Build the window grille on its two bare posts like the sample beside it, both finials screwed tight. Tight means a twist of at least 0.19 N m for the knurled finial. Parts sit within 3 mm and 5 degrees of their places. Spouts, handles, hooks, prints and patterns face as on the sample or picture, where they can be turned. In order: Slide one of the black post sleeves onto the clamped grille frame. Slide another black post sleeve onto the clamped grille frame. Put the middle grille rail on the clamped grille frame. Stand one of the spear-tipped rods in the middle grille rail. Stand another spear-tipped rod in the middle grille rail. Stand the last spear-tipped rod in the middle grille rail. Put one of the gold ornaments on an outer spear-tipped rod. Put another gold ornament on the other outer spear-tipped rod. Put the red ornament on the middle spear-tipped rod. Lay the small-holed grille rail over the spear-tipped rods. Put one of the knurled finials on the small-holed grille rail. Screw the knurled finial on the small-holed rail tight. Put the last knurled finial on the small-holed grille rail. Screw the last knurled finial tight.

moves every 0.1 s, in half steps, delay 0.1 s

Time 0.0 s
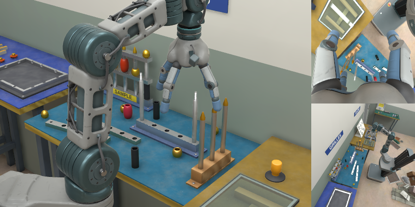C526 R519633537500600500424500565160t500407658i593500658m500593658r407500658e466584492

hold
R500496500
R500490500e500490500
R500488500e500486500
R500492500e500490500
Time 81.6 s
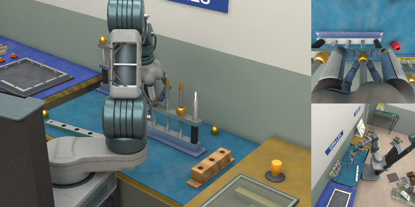C526 R496684636515597518491483598028t500477656i522500656m500524657r476500657e480587561

hold
hold
Rt500507497i489500495m500488494r512500494
Rt500501500i501500500m500501500r501500500
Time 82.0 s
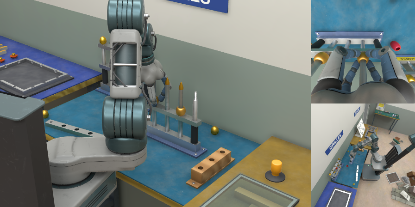C526 R496684636515597518491483598028t500477656i522500656m500524657r476500657e480587561

R500500500t500498500i502500500m500502500r498500500
R500494500499500498500t500496500i504500500m500504500r496500500
R501472502491500504500t500492500i508500500m500507500r493500500
R502444504484500513500t500492501i509500501m500507500r493500500
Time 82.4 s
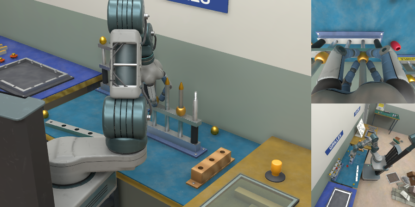C526 R496683636515597517491484598035t500473657i526500656m500527657r472500657e479587561

R504420504479500517500t500495501i506500501
R503406505480500519500t500496500i505500500m500504500r496500500
R499400507483500515500i503500500
R495404512488500508500t500498500
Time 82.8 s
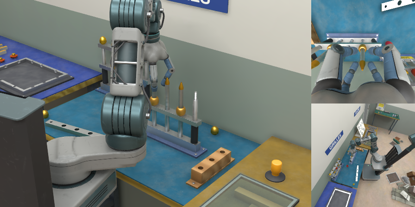C526 R496666636503600504492496600049t500466657i534500657m500534657r466500657e482587564

R479422526493500504500
R463444543
R449478563
R440506572
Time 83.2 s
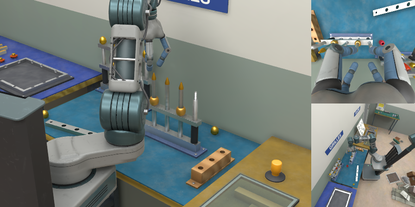C526 R490651643500600500492500600052t500464657i535500657m500535657r465500657e480587570

R440532572
R447550564
R458572550
R470588538e494530537
